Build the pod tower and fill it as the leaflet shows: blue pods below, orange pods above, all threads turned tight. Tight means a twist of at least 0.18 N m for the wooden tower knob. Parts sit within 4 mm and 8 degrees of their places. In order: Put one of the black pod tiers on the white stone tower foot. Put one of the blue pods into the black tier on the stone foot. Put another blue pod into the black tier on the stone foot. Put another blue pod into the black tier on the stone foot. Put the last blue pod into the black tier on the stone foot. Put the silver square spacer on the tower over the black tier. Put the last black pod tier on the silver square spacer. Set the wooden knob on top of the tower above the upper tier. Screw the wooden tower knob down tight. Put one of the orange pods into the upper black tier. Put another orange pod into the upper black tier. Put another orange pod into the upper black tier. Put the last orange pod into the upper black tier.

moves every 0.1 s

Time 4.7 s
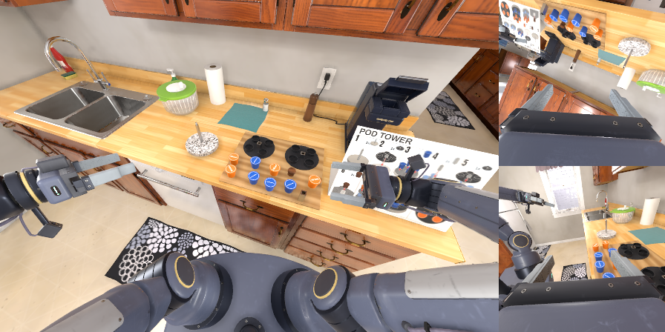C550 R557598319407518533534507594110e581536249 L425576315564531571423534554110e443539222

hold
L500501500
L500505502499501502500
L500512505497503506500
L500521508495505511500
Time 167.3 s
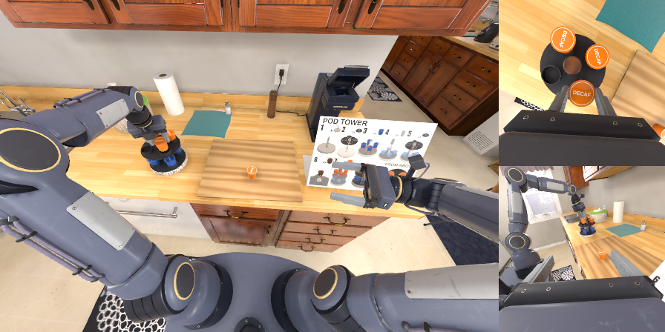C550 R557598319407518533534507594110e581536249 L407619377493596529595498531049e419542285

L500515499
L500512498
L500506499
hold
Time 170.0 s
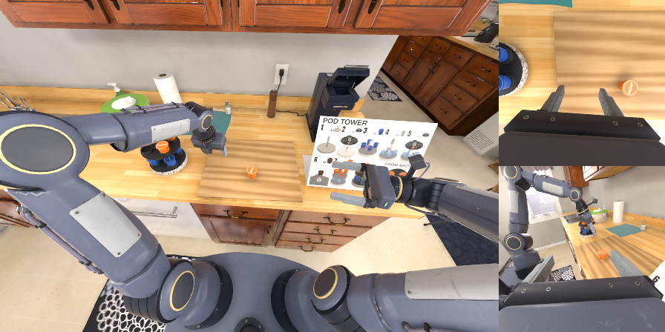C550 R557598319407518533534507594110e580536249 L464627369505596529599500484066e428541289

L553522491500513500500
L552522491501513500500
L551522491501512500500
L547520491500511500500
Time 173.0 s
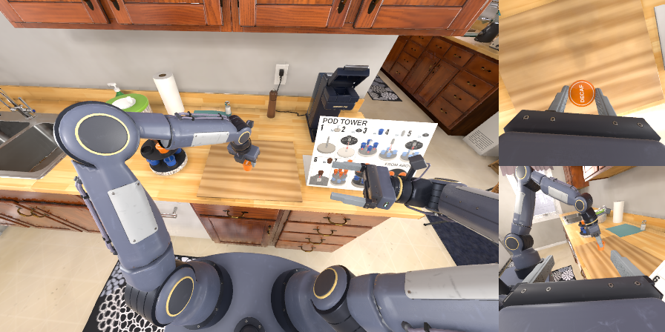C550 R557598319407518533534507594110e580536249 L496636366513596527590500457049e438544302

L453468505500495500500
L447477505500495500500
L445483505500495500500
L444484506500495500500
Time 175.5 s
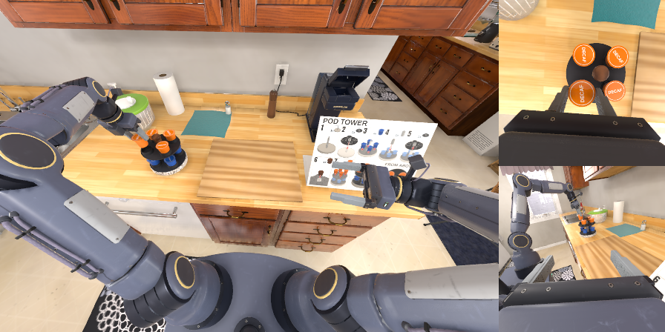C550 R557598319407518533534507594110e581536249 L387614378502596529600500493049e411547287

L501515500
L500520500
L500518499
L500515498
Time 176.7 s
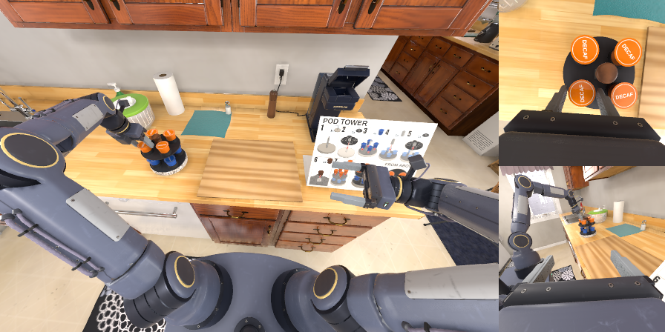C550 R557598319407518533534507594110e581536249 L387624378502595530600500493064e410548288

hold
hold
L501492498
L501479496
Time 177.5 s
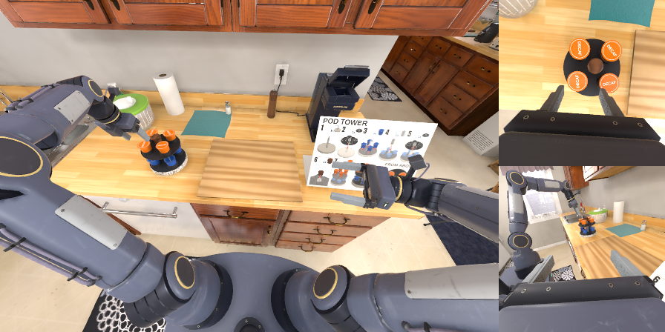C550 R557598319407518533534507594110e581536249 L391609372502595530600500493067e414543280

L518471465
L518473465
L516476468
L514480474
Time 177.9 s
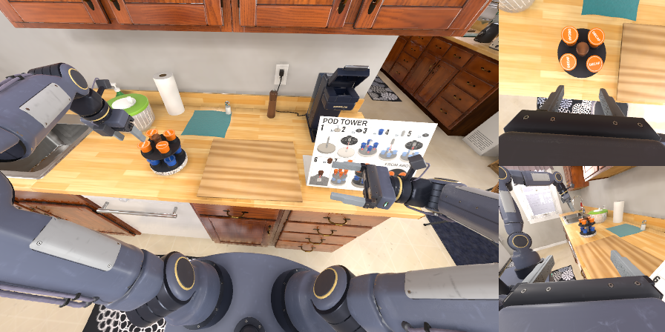C550 R557598319407518533534507594110e581536249 L398597359502595531600500493067e419537266

L509487482
L504494491
hold
hold
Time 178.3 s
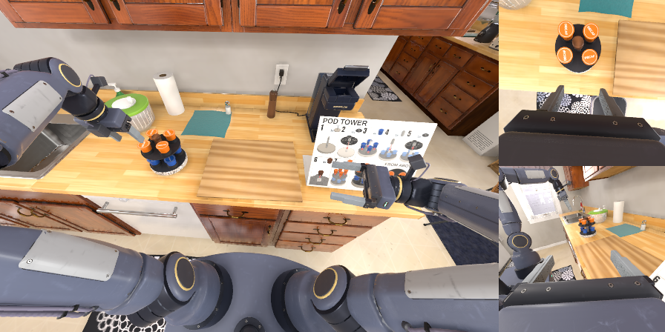C550 R557598319407518533534507594110e581536249 L400594354502595530600500493067e421536261

hold
hold
hold
hold
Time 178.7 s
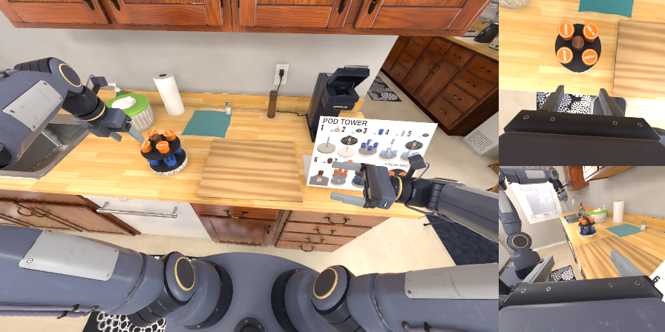C550 R557598319407518533534507594110e581536249 L400594354502595530600500493067e421536261

L500499499
hold
hold
hold
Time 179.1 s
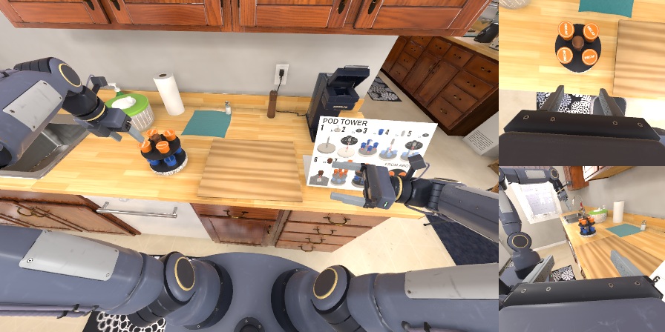C550 R557598319407518533534507594110e581536249 L400594354502595530600500493067e421536261

done
